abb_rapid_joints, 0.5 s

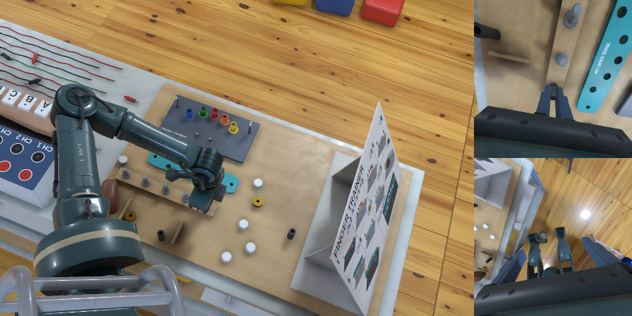R joints 118 37 -87 117 -61 97 -98, 335 -109 328, 0 0 -100, 0 -100 0, 110. L joints 64 89 -88 121 -103 70 -5, 318 393 45, 1 0 -100, 65 76 0, 11. Torso joints 352. Base. Camera 150 -115 1217, 21 45 -87, 95 -31 7
T_ROB_R: MoveAbsJ [117.8,37.2,-87.0,117.1,-60.9,97.0,-97.6], vmax, fine, tool0;
T_ROB_R: g_MoveTo 110.0;
T_ROB_L: MoveAbsJ [64.4,88.9,-87.7,121.5,-103.2,70.1,-5.5], vmax, fine, tool0;
T_ROB_L: g_MoveTo 10.5;
Set_torso [352.5];
Set_base [0.0,0.0,0.0];

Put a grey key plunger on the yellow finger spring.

T_ROB_L: MoveAbsJ [68.6,90.5,-82.0,117.3,-96.5,77.6,-12.9], vmax, fine, tool0;
T_ROB_L: g_MoveTo 0.0;
Set_base [0.0,-0.1,0.0];
